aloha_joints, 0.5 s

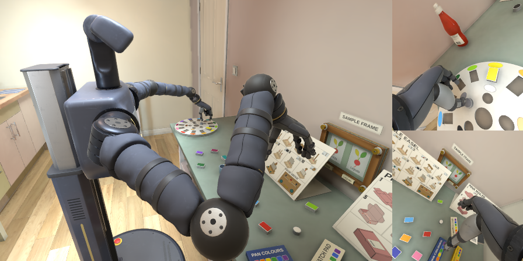R joints 70 58 -41 116 65 -98 44, 521 -281 291, 0 0 -100, 100 0 0, 96, tips 15 -12 123, 21 106 124, 4 106 125, -13 107 122, -28 104 102. L joints 73 71 -89 50 120 -44 -41, 564 637 56, 0 0 -100, -99 11 0, 23, tips 15 -21 125, 15 -74 126, 7 -43 74, -10 -40 66, -22 -39 60. Torso joints 571. Base. Camera 158 -736 604, 21 89 -41, 97 -24 -2
[1.279, 1.240, -1.554, 0.866, 2.088, -0.775, -0.719, 0.24, 0.015, -0.021, 0.125, 0.015, -0.074, 0.126, 0.007, -0.043, 0.074, -0.010, -0.040, 0.066, -0.022, -0.039, 0.060, 1.223, 1.011, -0.717, 2.023, 1.127, -1.716, 0.764, 1.00, 0.015, -0.012, 0.123, 0.021, 0.106, 0.124, 0.004, 0.106, 0.125, -0.013, 0.107, 0.122, -0.028, 0.104, 0.102, 0.571, 0.000, 0.000, 0.000]

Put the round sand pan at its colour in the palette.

[1.342, 1.347, -1.618, 1.319, 1.726, -0.657, -0.221, 0.25, 0.016, -0.020, 0.125, 0.015, -0.074, 0.126, 0.007, -0.043, 0.074, -0.010, -0.040, 0.066, -0.021, -0.039, 0.060, 1.220, 1.012, -0.717, 2.024, 1.127, -1.714, 0.764, 1.00, 0.015, -0.012, 0.123, 0.021, 0.106, 0.124, 0.004, 0.106, 0.125, -0.013, 0.107, 0.122, -0.028, 0.104, 0.102, 0.572, 0.000, 0.000, 0.000]
